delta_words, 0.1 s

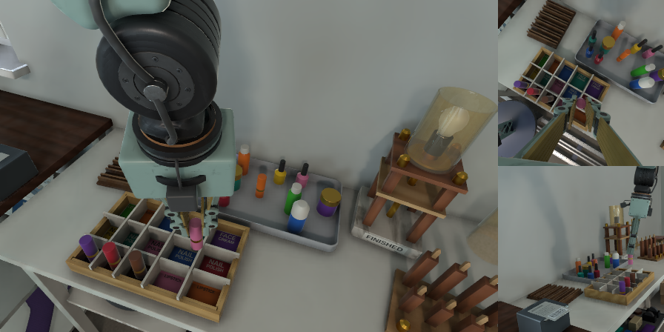R -60 416 303, -1 98 22, 100 -2 10, 22. Base. Camera 589, 6 67 74, 100 -9 0

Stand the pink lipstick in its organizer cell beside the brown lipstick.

R left 36 down 15 near 30 tipnear 1 tipleft 1 close 9 B500500500
